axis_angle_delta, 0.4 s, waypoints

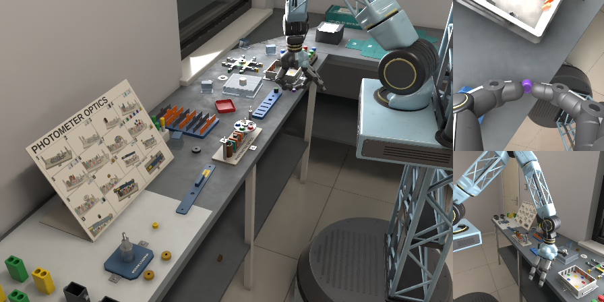R 421 -406 13, -6 -2 -100, -97 -25 7, 8, tips 0 -18 158, 30 115 165, 0 13 161, -30 115 165. Base. Camera 255 1297 888, 22 -79 -58, -97 -25 -1

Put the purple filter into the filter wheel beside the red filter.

position: 0.0 0.1 3.9; gripper: 0.0; thumb: 0.0 0.4 -0.2; index: 0.0 -1.3 0.8; middle: 0.0 -0.9 -0.4; ring: 0.0 -1.3 0.8
base: 0.0 0.0 0.0
